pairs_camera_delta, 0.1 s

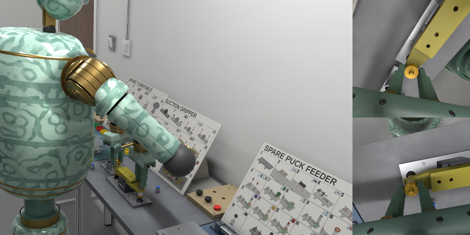R -123 223 1467, -7 95 30, -55 -28 79, 25. L -227 166 1627, -7 95 30, -62 19 -76, 26. Base. Camera 741, 7 -95 -30

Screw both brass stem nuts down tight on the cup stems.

R: position x=-1 y=+2 z=+1 rotation rx=-0.8 ry=+10.9 rz=+3.4 grip=-25 | L: position x=+0 y=+2 z=+1 rotation rx=-0.8 ry=+10.9 rz=+3.4 grip=-25
